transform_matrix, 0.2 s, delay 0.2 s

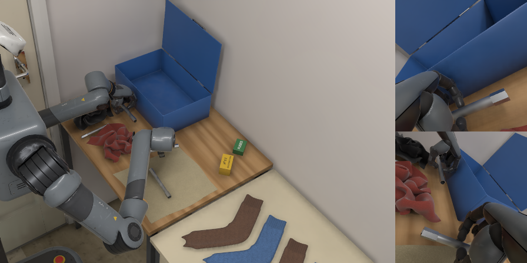R 547 -16 848, 10 8 -99, 55 83 13, 2, tips 17 32 107, 25 56 109, 6 45 65, -13 43 58. L 533 242 838, 5 1 -100, -96 -27 -5, 5, tips 17 -30 107, 25 -59 109, 6 -44 65, -13 -41 58. Base. Camera -135 -1134 2242, 43 57 -70, 84 -54 7
right matrix: -0.830 0.549 0.103 0.547 0.557 0.827 0.082 -0.016 -0.040 0.125 -0.991 0.848; gripper: 0.002; thumb: 0.017 0.032 0.107; index: 0.025 0.056 0.109; middle: 0.006 0.045 0.065; ring: -0.013 0.043 0.058
left matrix: 0.272 -0.961 0.048 0.533 -0.962 -0.272 0.008 0.242 0.005 -0.049 -0.999 0.838; gripper: 0.005; thumb: 0.017 -0.030 0.107; index: 0.025 -0.059 0.109; middle: 0.006 -0.044 0.065; ring: -0.013 -0.041 0.058
base: 0.000 0.000 0.000

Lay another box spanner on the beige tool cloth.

right matrix: -0.672 0.723 0.160 0.531 0.740 0.666 0.093 -0.048 -0.040 0.181 -0.983 0.854; gripper: 0.000; thumb: 0.018 0.036 0.106; index: 0.025 0.052 0.107; middle: 0.006 0.044 0.066
left matrix: 0.272 -0.961 0.049 0.533 -0.962 -0.272 0.009 0.242 0.005 -0.050 -0.999 0.839; gripper: 0.002; thumb: 0.018 -0.031 0.106; index: 0.025 -0.056 0.107; middle: 0.006 -0.044 0.066; ring: -0.013 -0.042 0.058
